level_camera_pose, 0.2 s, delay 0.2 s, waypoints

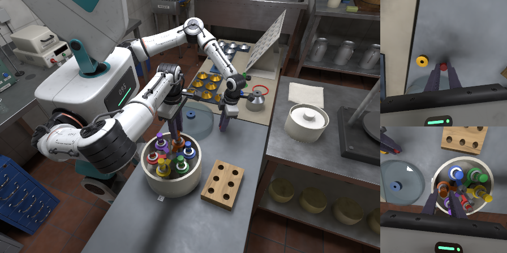R -75 609 533, 0 100 0, -40 0 -92, 33. L 125 771 701, -14 99 -1, 12 0 -99, 21. Base. Camera 1654, -3 73 68, 100 4 0
R481652383500600500460500408033 L531693425486599499512500401021 B500500500

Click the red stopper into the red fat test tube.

R481650383500600500460500408033 L531689425486599499512500401010
